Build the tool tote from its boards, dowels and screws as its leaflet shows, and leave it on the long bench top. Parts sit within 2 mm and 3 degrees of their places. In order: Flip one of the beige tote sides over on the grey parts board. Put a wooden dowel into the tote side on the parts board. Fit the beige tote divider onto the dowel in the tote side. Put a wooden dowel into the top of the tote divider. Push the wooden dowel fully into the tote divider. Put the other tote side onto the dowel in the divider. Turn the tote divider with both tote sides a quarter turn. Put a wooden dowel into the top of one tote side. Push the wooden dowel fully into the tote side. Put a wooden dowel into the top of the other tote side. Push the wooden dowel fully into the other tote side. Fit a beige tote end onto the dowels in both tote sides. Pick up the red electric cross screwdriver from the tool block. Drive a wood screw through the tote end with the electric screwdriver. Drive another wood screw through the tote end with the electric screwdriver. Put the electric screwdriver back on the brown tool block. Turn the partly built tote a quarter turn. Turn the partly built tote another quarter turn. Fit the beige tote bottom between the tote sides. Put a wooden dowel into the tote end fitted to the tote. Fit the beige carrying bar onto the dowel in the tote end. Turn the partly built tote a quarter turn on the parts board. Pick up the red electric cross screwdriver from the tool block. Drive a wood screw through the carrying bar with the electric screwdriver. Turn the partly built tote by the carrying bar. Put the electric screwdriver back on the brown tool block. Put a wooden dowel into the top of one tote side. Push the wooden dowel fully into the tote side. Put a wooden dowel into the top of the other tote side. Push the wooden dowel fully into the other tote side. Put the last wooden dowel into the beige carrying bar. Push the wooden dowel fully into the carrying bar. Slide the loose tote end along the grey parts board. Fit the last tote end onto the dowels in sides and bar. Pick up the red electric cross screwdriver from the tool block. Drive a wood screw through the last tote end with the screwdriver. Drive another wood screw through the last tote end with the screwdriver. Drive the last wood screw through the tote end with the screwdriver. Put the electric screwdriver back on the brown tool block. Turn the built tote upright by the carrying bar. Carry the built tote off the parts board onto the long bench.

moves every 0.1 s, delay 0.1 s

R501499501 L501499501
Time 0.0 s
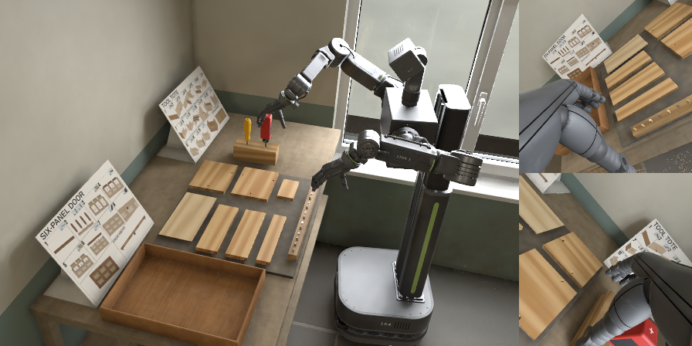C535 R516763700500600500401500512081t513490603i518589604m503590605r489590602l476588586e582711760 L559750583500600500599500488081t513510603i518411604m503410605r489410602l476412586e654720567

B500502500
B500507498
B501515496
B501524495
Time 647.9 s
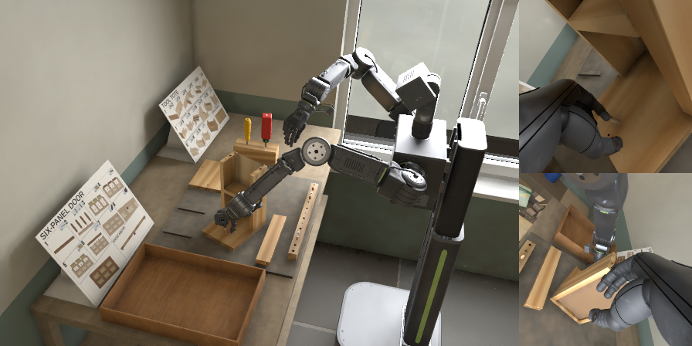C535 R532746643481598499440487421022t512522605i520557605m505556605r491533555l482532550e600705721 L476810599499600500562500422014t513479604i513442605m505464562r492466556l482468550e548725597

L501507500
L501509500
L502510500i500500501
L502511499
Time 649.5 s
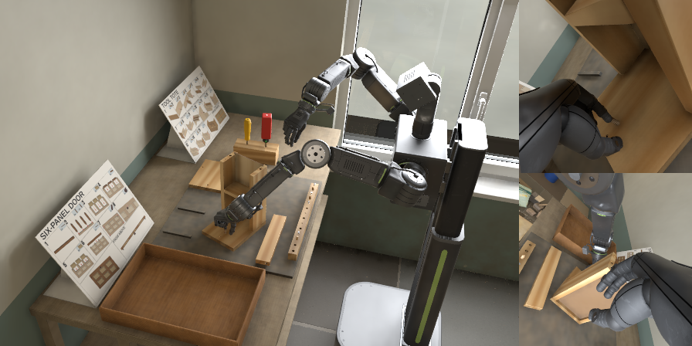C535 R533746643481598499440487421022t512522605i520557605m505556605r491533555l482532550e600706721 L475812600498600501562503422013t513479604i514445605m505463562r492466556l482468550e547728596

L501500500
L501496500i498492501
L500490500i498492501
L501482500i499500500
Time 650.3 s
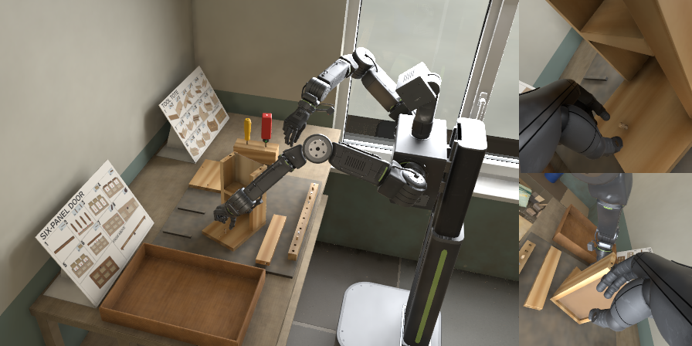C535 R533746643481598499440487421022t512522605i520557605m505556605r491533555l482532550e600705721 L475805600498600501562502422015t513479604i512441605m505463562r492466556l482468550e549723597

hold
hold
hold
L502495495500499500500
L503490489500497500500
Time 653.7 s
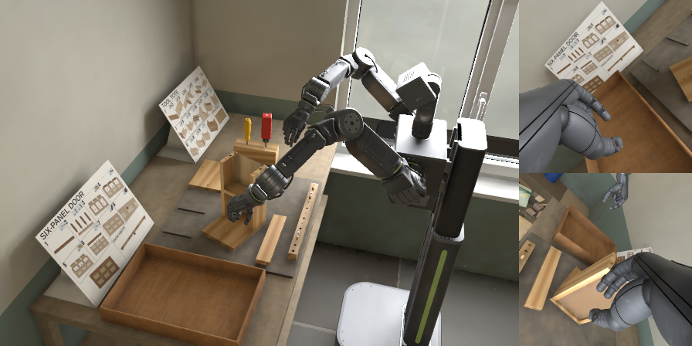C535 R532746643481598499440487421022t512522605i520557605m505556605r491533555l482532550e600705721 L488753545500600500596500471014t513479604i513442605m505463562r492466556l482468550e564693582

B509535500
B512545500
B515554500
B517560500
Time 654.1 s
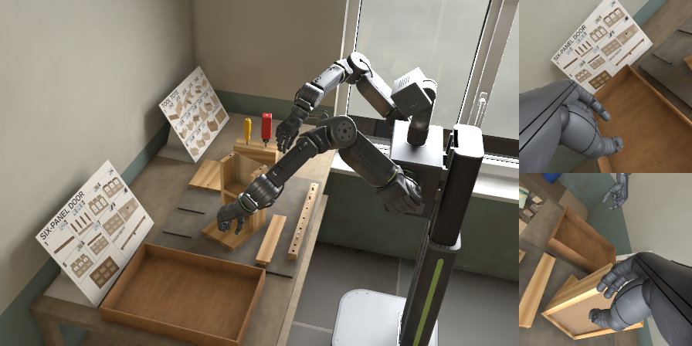C535 R524746629481598499440487421022t512522605i520557605m505556605r491533555l482532550e593705709 L479754531500600500596500471014t513479604i513442605m505463562r492466556l482468550e557693571

B517563500
B517564500
B517562500
B516558500
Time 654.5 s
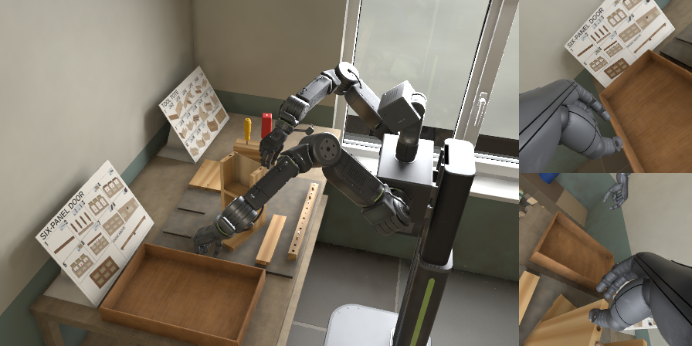C535 R511746609481598499440487421022t512522605i520557605m505556605r491533555l482532550e580705687 L467754511500600500596500471014t513479604i513442605m505463562r492466556l482468550e543693549

B514551500
B511542500
B508531500
B505519500
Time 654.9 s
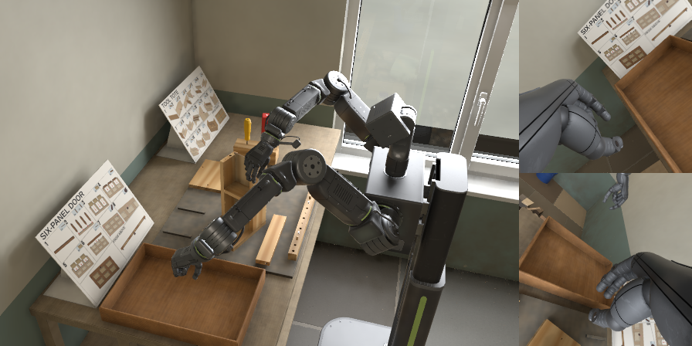C535 R499746588481598499440488421022t512522605i520557605m505556605r491533555l482532550e568705668 L454754490501600500596500471014t513479604i513442605m505463562r492466556l482468550e531693530

hold
hold
hold
hold
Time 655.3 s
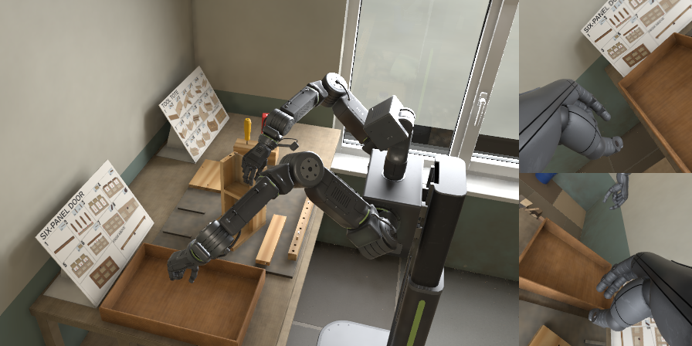C535 R498746586481598499440487421022t512522605i520557605m505556605r491533555l482532550e566705664 L453753488500600500596500471014t513479604i513442605m505463562r492466556l482468550e529693526

hold
hold
hold
hold
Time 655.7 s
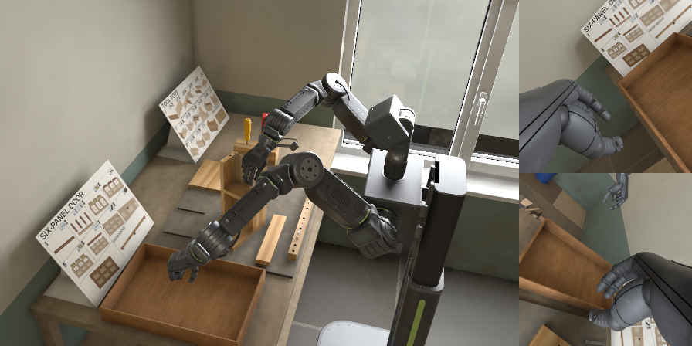C535 R497746585481598499440488421022t512522605i520557605m505556605r491533555l482532550e565705664 L452754488500600500596500471014t513479604i513442605m505463562r492466556l482468550e529693525

hold
hold
hold
hold
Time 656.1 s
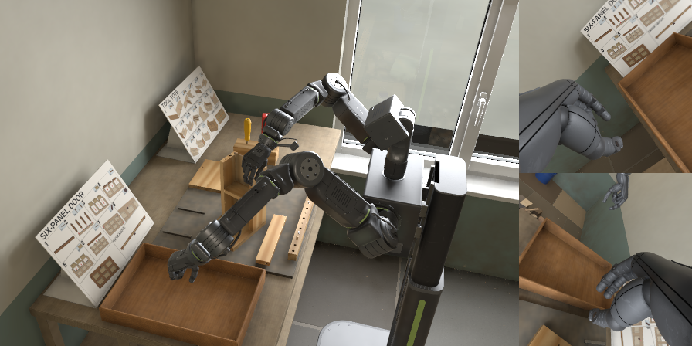C535 R497746586481598499440487421022t512522605i520557605m505556605r491533555l482532550e565705664 L453754488500600500596500471014t513479604i513442605m505463562r492466556l482468550e529693525

hold
Rt500496501i500506502m500497498
Rt500486502i498517502m499486487
Rt500475500i496526500m499481472
Rt500473498i495525497m500486464
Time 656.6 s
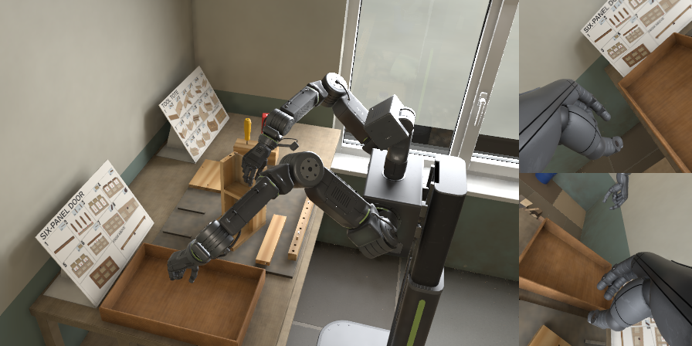C535 R497746586481598499440487421028t512517606i519564607m505550601r491533555l482532550e565705664 L453754488500600500596500471014t513479604i513442605m505463562r492466556l482468550e529693525

Rt501481497i495515496m501494475
Rm501500487
Rm501500495
hold
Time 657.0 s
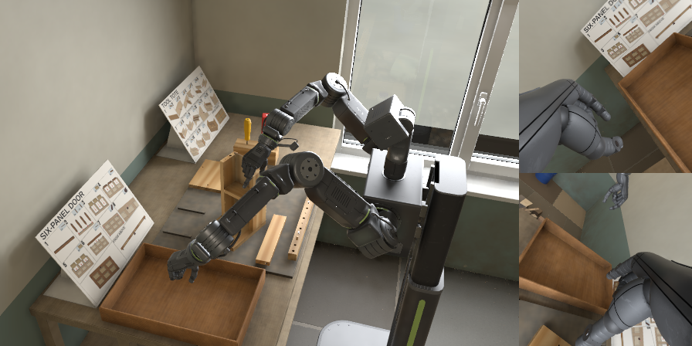C535 R497746586481598499440487421058t513491604i513586605m505536565r491533555l482532550e565705664 L453754488500600500596500471014t513479604i513442605m505463562r492466556l482468550e529693525

R501500500t500503501i500497500
R502504499500502500500t500509501i500495500
R503509498499506499500t500511501i500496500
R504517496499510499500t500505500i500500499
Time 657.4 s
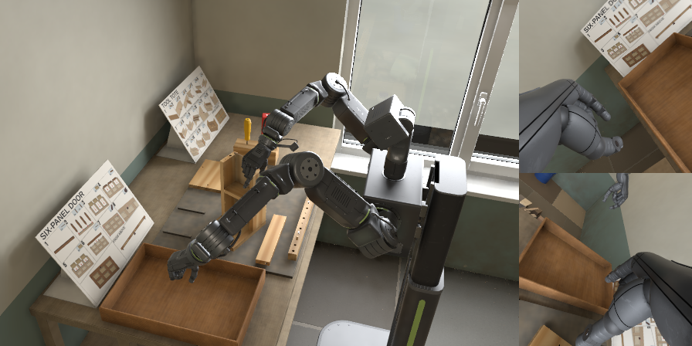C535 R497747586481598499439487421049t513496605i513579607m506536563r491533555l482532550e565705664 L453754488500600500596500471014t513479604i513442605m505463562r492466556l482468550e529693525

R505523494498515498500t500503500i500503499
R506529493498518497500i500504498
R507533492498521497500t500507501i500501500m500500499e498483477
R507535491498521497500t501526499i501480501m500500498r500501498l500501499e495484474
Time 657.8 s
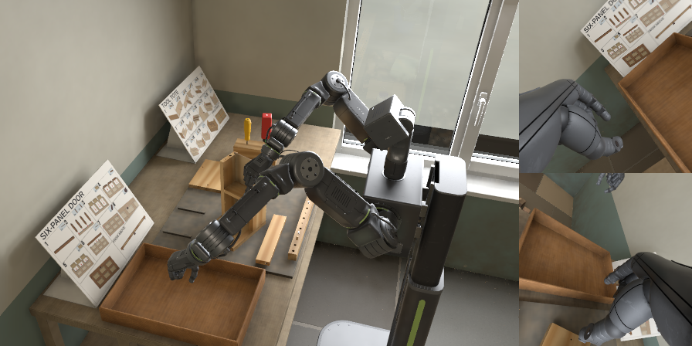C535 R499755584484599500426488434043t513501605i513577607m506536563r491533555l482532550e565702661 L453754488500600500596500471014t513479604i513442605m505463562r492466556l482468550e529693525

R508536491498522497500t500500499i500503498m499500500r500500501l501500500
R508536491498522497500m500500501r500500501
R507535491498522497500t499487499i499512497m500500501l500500501
R507536491498522497500t500501500i499500500
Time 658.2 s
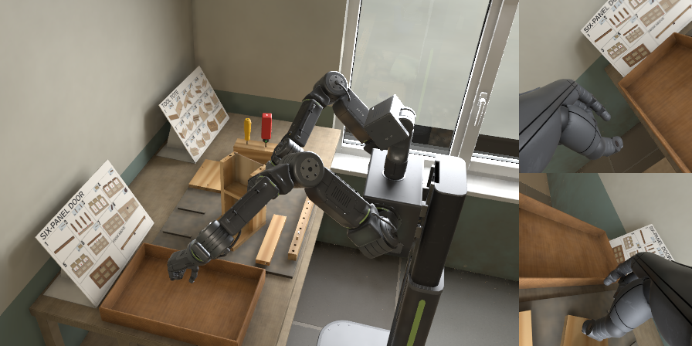C535 R501768580488599502411490455039t513505604i513577606m505536562r492534555l482532550e563698652 L453754488500600500596500471014t513479604i513442605m505463562r492466556l482468550e529693525

R507536491498522497500t500498500i500499500e475521482
R507536492498522497500
R507535492498522497500
R507535492498522497500e476524478
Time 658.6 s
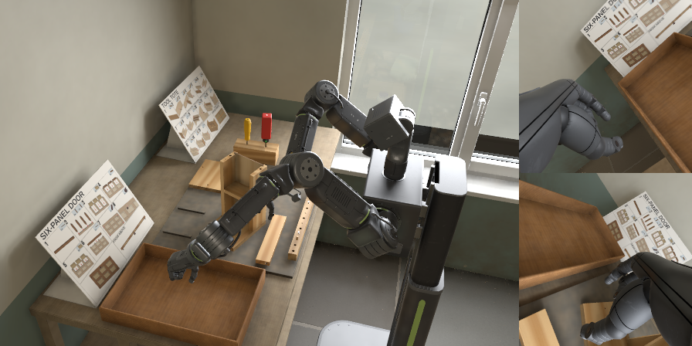C535 R503781577492600502402493480041t513503604i513577606m505536563r491534556l482533550e555703645 L453754488500600500596500471014t513479604i513442605m505463562r492466556l482468550e529693525

R507536491498522497500e475531481
R507536491498522497500e476533480
R507536492498522497500e480531478
R506536493498520497500e482531479
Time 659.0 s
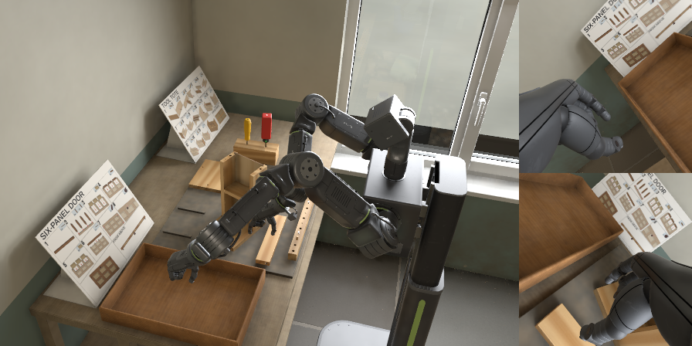C535 R505793574497600501400496506042t513502604i513577606m505536563r491534556l482533550e547712638 L453754488500600500596500471014t513479604i513442605m505463562r492466556l482468550e529693525

R506536494498517498500e483539486
R505533495499512499500e485543495
R504530497499508499500e488543499
R502523499e492536501
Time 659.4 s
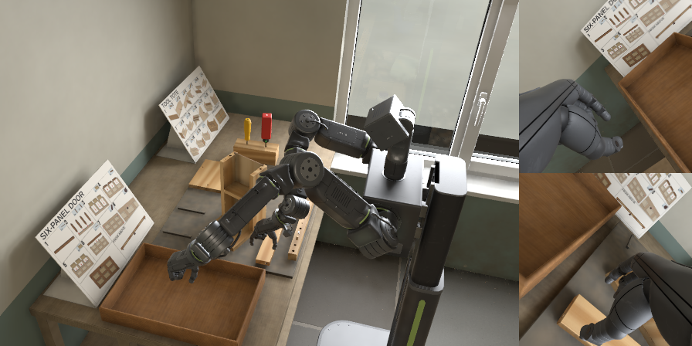C535 R506805572499600500403499525042t513502604i513577606m505536563r491534556l482533550e541724633 L453754488500600500596500471014t513479604i513442605m505463562r492466556l482468550e529693525

R501516500500502500500e495526501
R501508501
R502503501
hold
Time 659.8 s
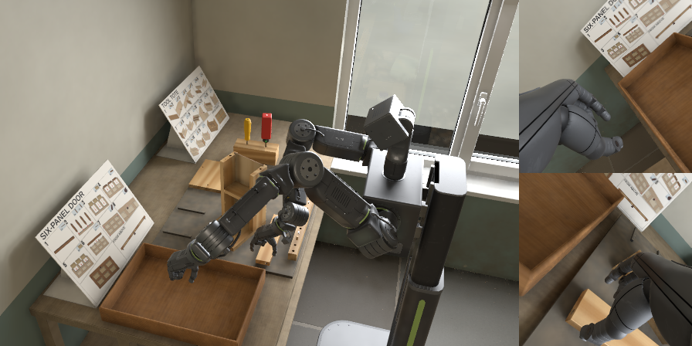C535 R506811571500600500404500528042t513502604i513577606m505536563r491534556l482533550e539734633 L453754488500600500596500471014t513479604i513442605m505463562r492466556l482468550e529693525

hold
hold
R501502500
R501505500
R501510500
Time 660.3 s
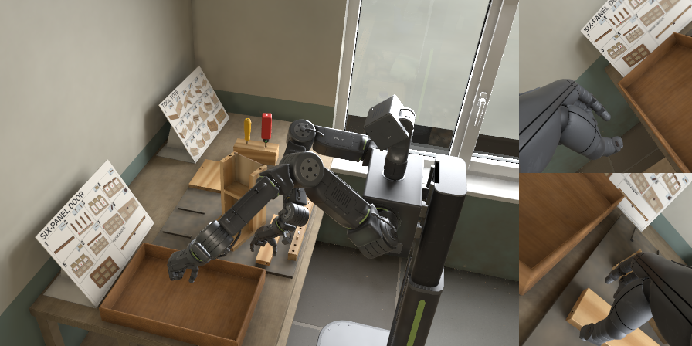C535 R507811571500600500404500528042t513502604i513577606m505536563r491534556l482533550e539735633 L453754488500600500596500471014t513479604i513442605m505463562r492466556l482468550e529693525

R502514501e498516500
R502517501
R502518502
R501515501
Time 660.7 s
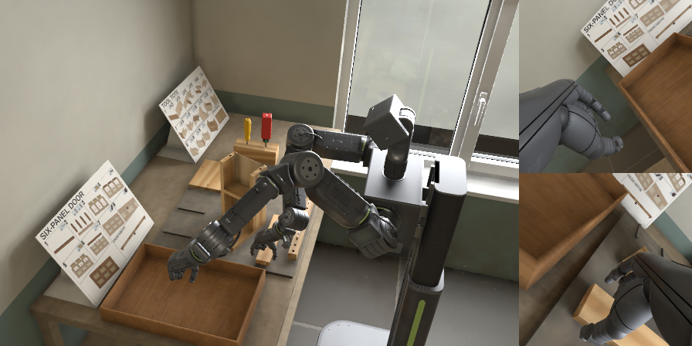C535 R507816571500600500404500528042t513502604i513577606m505536563r491534556l482533550e538739633 L453754488500600500596500471014t513479604i513442605m505463562r492466556l482468550e529693525

R501511501e500514503
Re500512503 Le499503500
hold
hold
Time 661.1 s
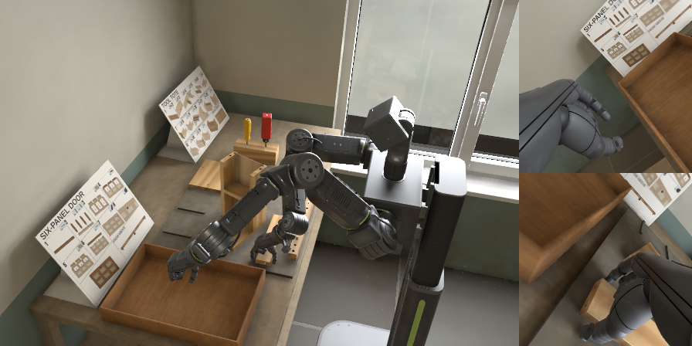C535 R507820571500600500404500528042t513502604i513577606m505536563r491534556l482533550e538743633 L453754488500600500596500471014t513479604i513442605m505463562r492466556l482468550e529694525

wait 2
Rt500503500i500498500
Rt500505500i500496500
Ri500496500
Rt500504500i500496500
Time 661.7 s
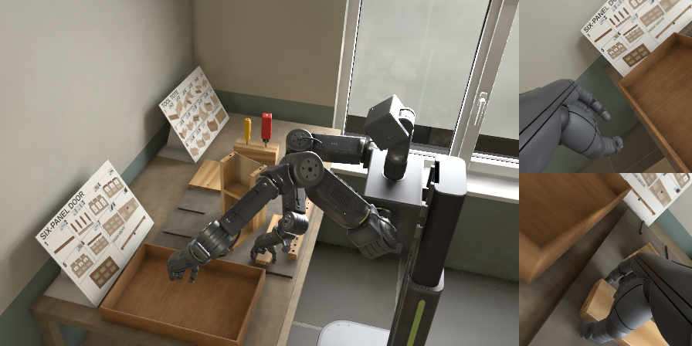C535 R507820572500600500404500528039t513504604i513575606m505536563r491534556l482533550e538744634 L453754488500600500596500471014t513479604i513442605m505463562r492466556l482468550e529693526

Rt500504500i500496500
Ri500496500
Rt500504500i500496500
Rt500504500i500496500
Rt500503500i500498500
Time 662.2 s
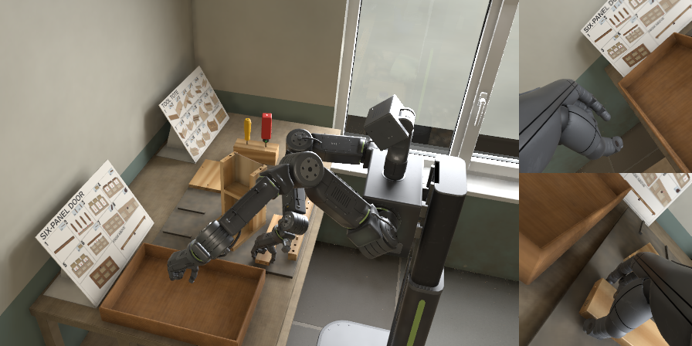C535 R507820572500600500404500528031t513510604i513570606m505536563r491534556l482533550e538744634 L453754488500600500596500471014t513479604i513442605m505463562r492466556l482468550e529693526

Rt500507500i500493500m500500498r500500498l501500498
Rt500509499i500491499m500500497
Rt500509499i500490499r500500497
Rt500510499i501490499m500500497l501500498
Rm500500497r500500498
Rr500500498l500500498
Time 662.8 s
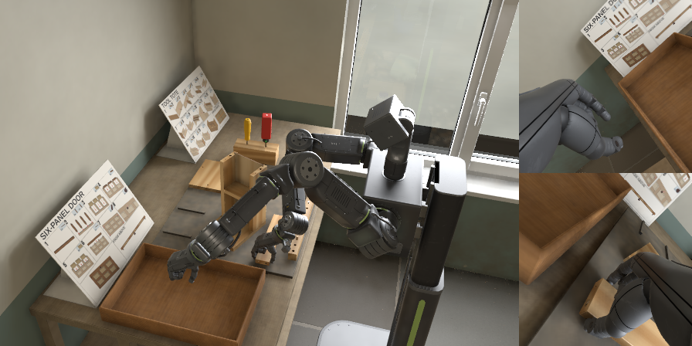C535 R507820572500600500404500528030t513510604i512568605m505536559r492534553l483533548e538744634 L453754488500600500596500471014t513479604i513442605m505463562r492466556l482468550e529693526

Rm500500497r500500498l500500498
hold
Rm500500497r500500498l500500498
hold
R502494501e500494499
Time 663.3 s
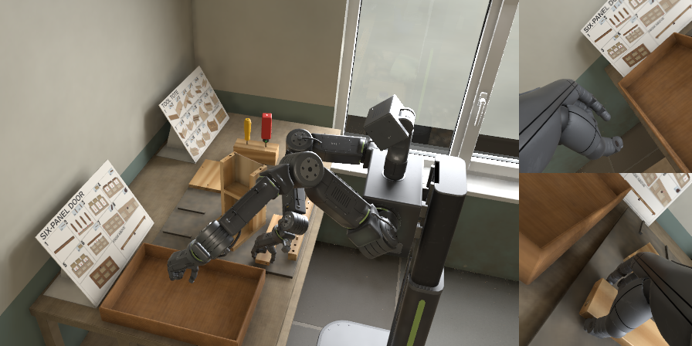C535 R507820572500600500404500528030t513510604i513568605m505536554r492533550l482533545e538744634 L453754488500600500596500471014t513479604i513442605m505463562r492466556l482468550e529693526

R502488502t501510499m500501499r500501498l500501499e501484501
R503478504500499500500e503468500
R503469506e505457498
R504460509e510445499
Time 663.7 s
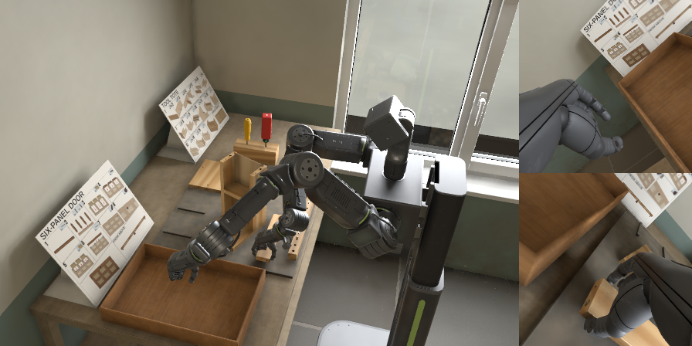C535 R507816572500600500404500527030t513510604i513568605m505537553r492534548l482534544e538739633 L453754488500600500596500471014t513479604i513442605m505463562r492466556l482468550e529693525

R504456511e513447504
R505455515e515457512
R505455517e517464519
R506457520500500499500e520462518
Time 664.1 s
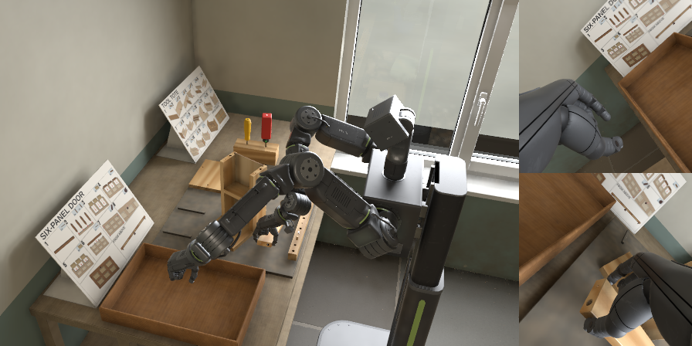C535 R508801576499600500404500527030t513510604i513568605m505537553r492534548l482534543e542722635 L453754488500600500596500471014t513479604i513442605m505463562r492466556l482468550e529693525

R507459523e524461518
R508460525e525466523
R509462528e526474528
R509464531e528476530
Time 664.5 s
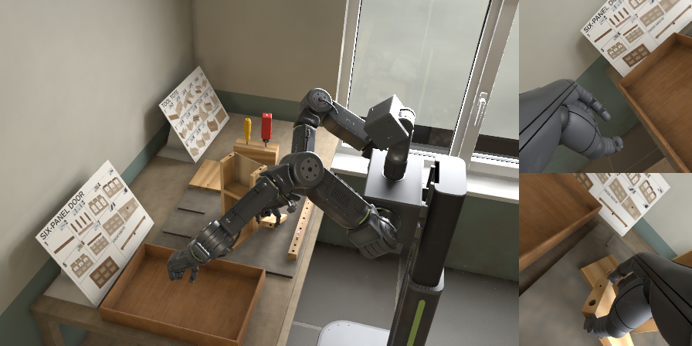C535 R510787584500600499404500527030t513510604i513568605m505537553r492534548l482534543e550709641 L453754488500600500596500471014t513479604i513442605m505463562r492466556l482468550e529693525

R510466533e532473526
R511469535e534475527
R511471537e534482530
R512474539e534491535
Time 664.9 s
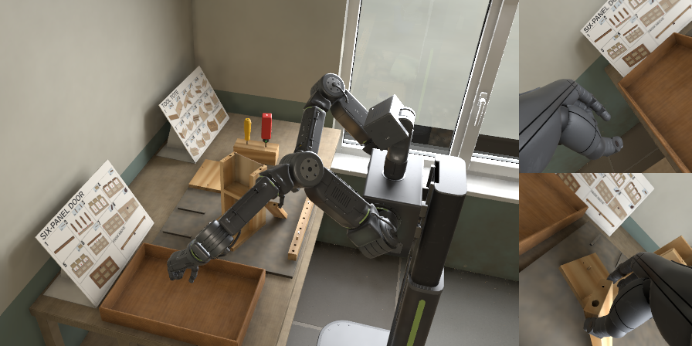C535 R514776595500600500404500527030t513510604i513568605m505537553r492534548l482534543e561700651 L453754488500600500596500471014t513479604i513442605m505463562r492466556l482468550e529693525

R512477540e534497537
R512481542e535501537
R512483543
R513487544
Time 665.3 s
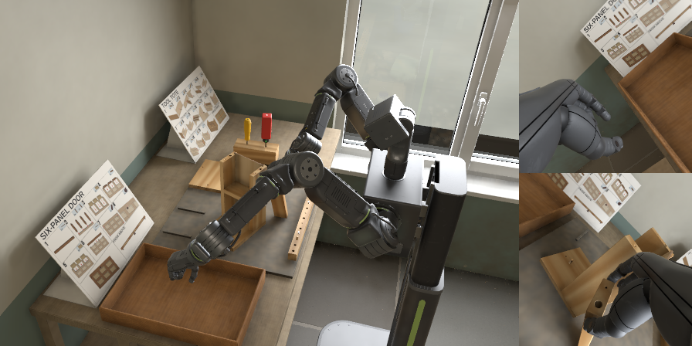C535 R517768609500600499404500527030t513510604i513568605m505537553r492534548l482534543e573697664 L453754488500600500596500471014t513479604i513442605m505463562r492466556l482468550e529693525

R513490544
R513493543
R511495539
R509498531
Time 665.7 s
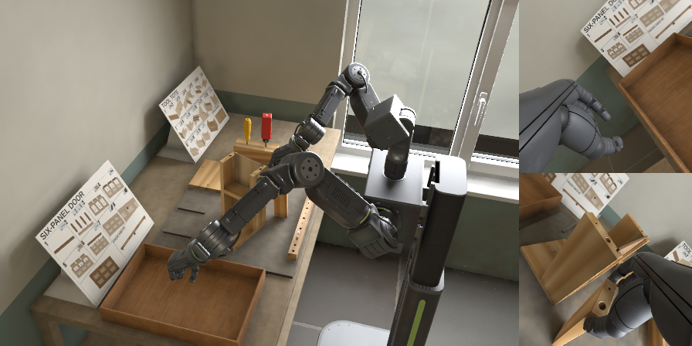C535 R522764623500600499404500527030t513510604i513568605m505537553r492534548l482534543e586701676 L453754488500600500596500471014t513479604i513442605m505463562r492466556l482468550e529693525

R507499521
R504500511
hold
hold
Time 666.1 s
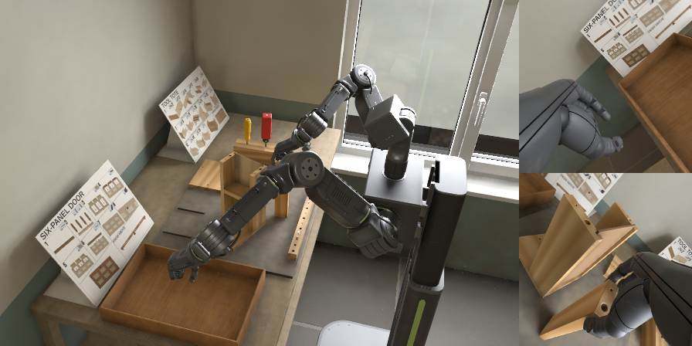C535 R524764631500600499404500527030t513510604i513568605m505537553r492534548l482534543e594706683 L453753488500600500596500471014t513479604i513442605m505463562r492466556l482468550e529693525

hold
hold
Rt499512499i501489499r500501500l500501499
R501499500t500519497i502482497l500501500
R501497499t500521497i502480497l500501500
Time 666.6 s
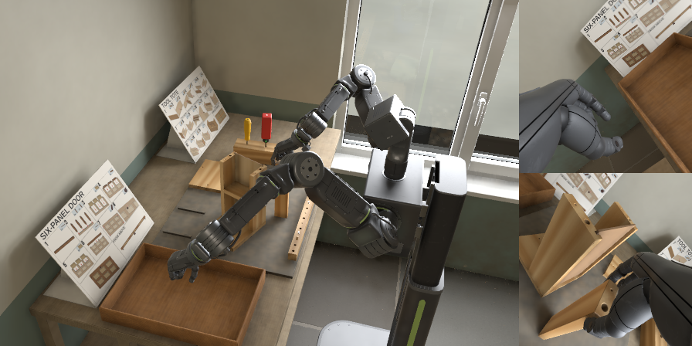C535 R524764631500600500404500527030t513510604i513568605m505537553r492534548l482534543e594706683 L453754488500600500596500471014t513479604i513442605m505463562r492466556l482468550e529693525

R501495498t501521496i501479496r499501499
R502491496
R502486493t502521496
R502483487500499501500
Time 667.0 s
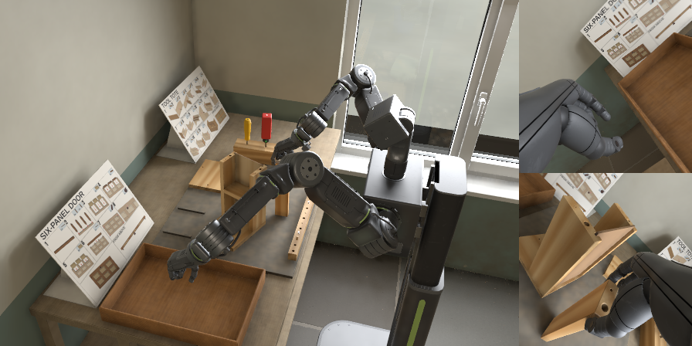C535 R524763630500600500404501527029t512511604i512568605m505537553r491536547l481535543e594705682 L453754488500600500596500471014t513479604i513442605m505463562r492466556l482468550e529693525

R500481482500498501500
R498481475500496500500
R496482470500494500500
R495485464500492500500
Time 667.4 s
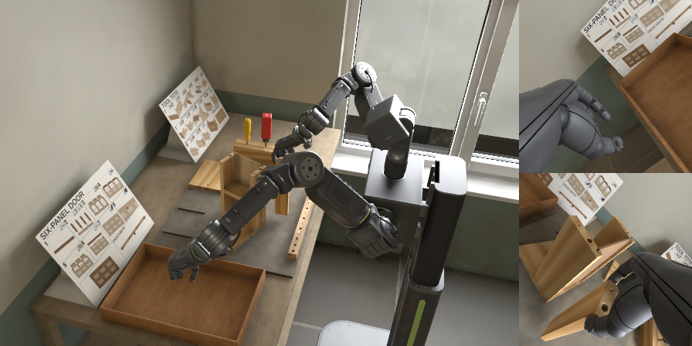C535 R523757625500600500403500525029t513511604i512568605m505537553r491536547l481535543e592702679 L453753488500600500596500471014t513479604i513442605m505463562r492466556l482468550e529693525

R493488460500491500500
R490490459500489500500e477486475
R487491459500487500500
R484493461500485501500
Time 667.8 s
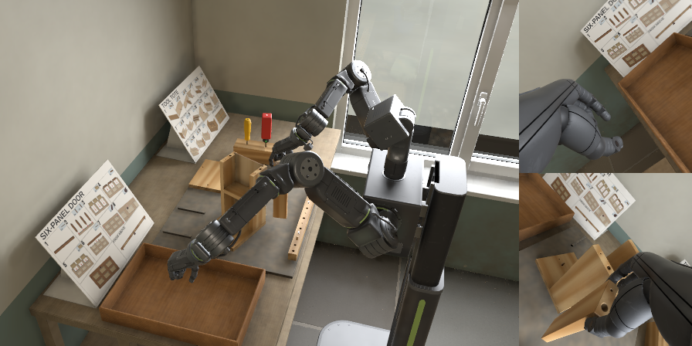C535 R521752612500600500401500515029t513511604i512568605m505537553r491536547l481535543e585697672 L453754488500600500596500471014t513479604i513442605m505463562r492466556l482468550e529693525

R480495463499483501500
R476497466499481501500
R473498468499480500500
R471499471499479500500e472511485
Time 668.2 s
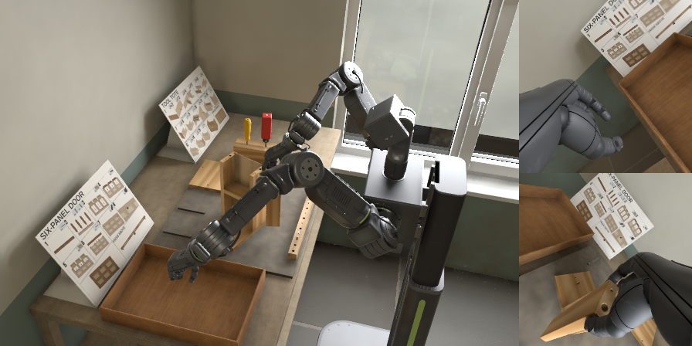C535 R514751599500600501400500496029t513511604i512568605m505537553r491536547l481535543e576696664 L453754488500600500596500471014t513479604i513442605m505463562r492466556l482468550e529693525

R469499474499478501500
R468499480500477501500
R466499487500477501500
R464499495500478501500
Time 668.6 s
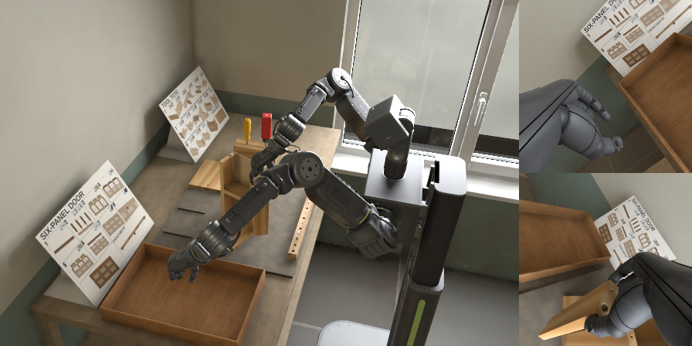C535 R503750589501600500404501471029t513511604i512568605m505537553r491536547l481535543e567700660 L453754488500600500596500471014t513479604i513442605m505463562r492466556l482468550e529693525

R463500501499478501500
R462500506499479501500t500521496i503479496
R463500511499479501500
R464500516500481501500e480527493
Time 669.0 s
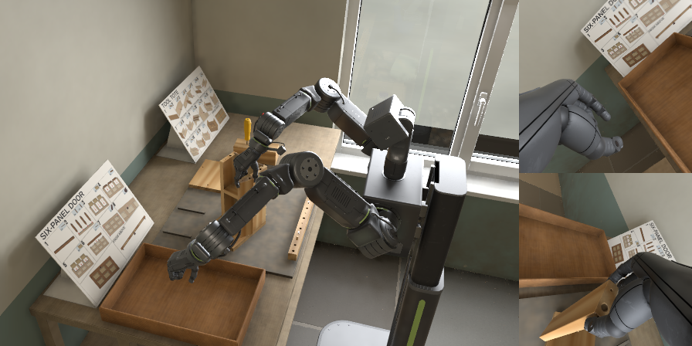C535 R490750588501600500416501446029t513511604i512568605m505537553r491536547l481535543e558709658 L453754488500600500596500471014t513479604i513442605m505463562r492466556l482468550e529693525

R466501520500482501500e482525491
R469501522500484501500e483522489
R473501523500486501500e485520489
R478502521500489501500
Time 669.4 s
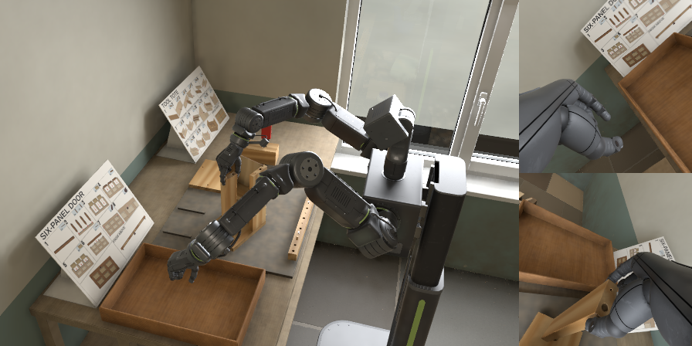C535 R477751594501600500429500429029t511511604i513568605m505537553r491536547l481535543e552718656 L453754488500600500596500471014t513479604i513442605m505463562r492466556l482468550e529693525

R484502518500492501500
R490502512
R495501507500498500500
R499500504
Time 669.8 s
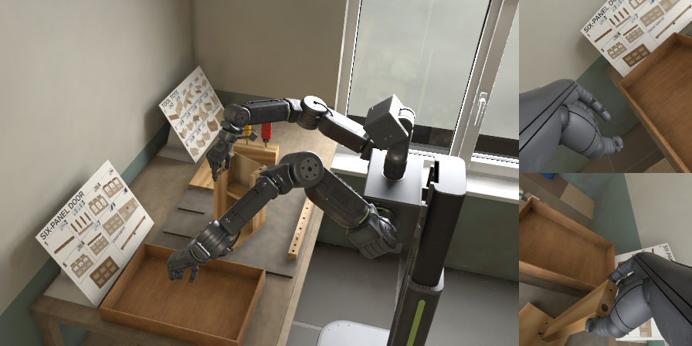C535 R470752600500600500438500422029t511511604i513568605m505537553r491536547l481535543e548723653 L452754488500600500596500471014t513479604i513442605m505463562r492466556l482468550e529693525

hold
R502499501501500501500t503521496
hold
hold
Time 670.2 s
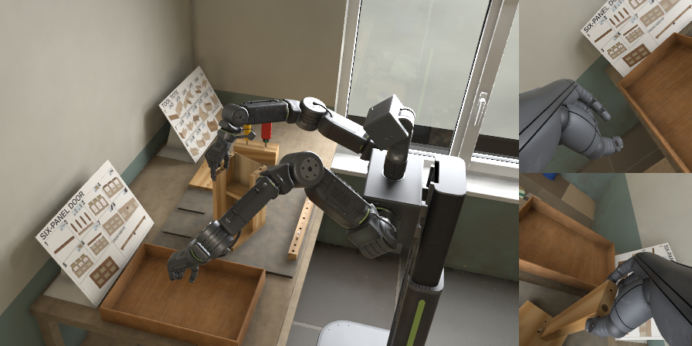C535 R470752601500600500438500421029t512511604i513568605m505537553r491536547l481535543e548723652 L453754488500600500596500471014t513479604i513442605m505463562r492466556l482468550e529693525

hold
R502499500
R503500499
R504501498
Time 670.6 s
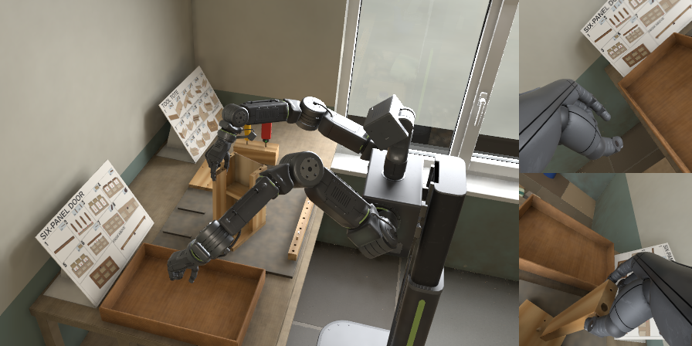C535 R470752601500600501438500421029t513511604i513568605m505537553r491536547l481535543e548723653 L453754488500600500596500471014t513479604i513442605m505463562r492466556l482468550e529693525

R504501497500499500500
R505502496
R506503495
R506503495
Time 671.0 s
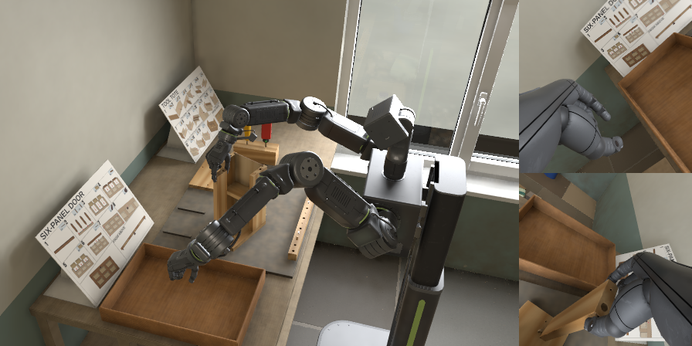C535 R470753600500600501439500421029t513511604i513568605m505537553r491536547l481535543e548723653 L453754488500600500596500471014t513479604i513442605m505463562r492466556l482468550e529693525

R505502496499499500500
R504501498
R504501498
hold
